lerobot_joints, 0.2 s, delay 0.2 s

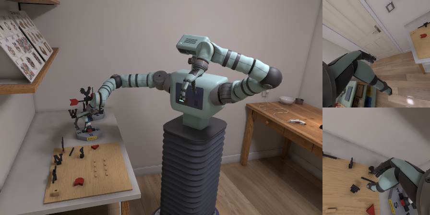R joints 52 76 -52 100 74 -95 135, 540 -424 186, 18 10 -98, 47 -88 0, 29, tips 12 18 105, 17 60 106, 4 60 105. L joints 117 81 -69 116 130 -109 98, 424 200 500, -1 0 -100, -100 0 1, 81, tips 13 10 103, 18 -89 104, 3 -90 105. Torso joints 297. Base. Camera 1291 723 807, -74 -57 -34, -62 78 4
{"right_j1.pos": 52.2, "right_j2.pos": 75.5, "right_j3.pos": -52.3, "right_j4.pos": 99.7, "right_j5.pos": 74.1, "right_j6.pos": -95.5, "right_j7.pos": 135.1, "right_grip.pos": 36, "right_thumb_x.pos": 12.5, "right_thumb_y.pos": 18.4, "right_thumb_z.pos": 104.8, "right_index_x.pos": 17.4, "right_index_y.pos": 60.1, "right_index_z.pos": 105.5, "right_middle_x.pos": 3.7, "right_middle_y.pos": 59.8, "right_middle_z.pos": 105.3, "left_j1.pos": 117.2, "left_j2.pos": 80.8, "left_j3.pos": -69.1, "left_j4.pos": 115.7, "left_j5.pos": 130.2, "left_j6.pos": -108.8, "left_j7.pos": 97.8, "left_grip.pos": 100, "left_thumb_x.pos": 12.7, "left_thumb_y.pos": 10.3, "left_thumb_z.pos": 103.3, "left_index_x.pos": 17.8, "left_index_y.pos": -89.0, "left_index_z.pos": 104.3, "left_middle_x.pos": 3.4, "left_middle_y.pos": -89.5, "left_middle_z.pos": 105.2, "t1.pos": 296.7, "forward.pos": 0.0, "left.pos": 0.0, "turn_left.pos": 0.0}

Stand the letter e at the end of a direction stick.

{"right_j1.pos": 48.6, "right_j2.pos": 67.0, "right_j3.pos": -54.9, "right_j4.pos": 91.9, "right_j5.pos": 63.3, "right_j6.pos": -88.9, "right_j7.pos": 134.8, "right_grip.pos": 36, "right_thumb_x.pos": 12.7, "right_thumb_y.pos": 18.5, "right_thumb_z.pos": 104.8, "right_index_x.pos": 17.4, "right_index_y.pos": 60.2, "right_index_z.pos": 105.5, "right_middle_x.pos": 3.7, "right_middle_y.pos": 59.8, "right_middle_z.pos": 105.3, "left_j1.pos": 117.3, "left_j2.pos": 80.9, "left_j3.pos": -69.0, "left_j4.pos": 115.8, "left_j5.pos": 130.3, "left_j6.pos": -108.8, "left_j7.pos": 97.8, "left_grip.pos": 100, "left_thumb_x.pos": 12.7, "left_thumb_y.pos": 10.3, "left_thumb_z.pos": 103.3, "left_index_x.pos": 17.8, "left_index_y.pos": -89.0, "left_index_z.pos": 104.3, "left_middle_x.pos": 3.4, "left_middle_y.pos": -89.5, "left_middle_z.pos": 105.2, "t1.pos": 296.7, "forward.pos": 0.1, "left.pos": 0.0, "turn_left.pos": 0.0}
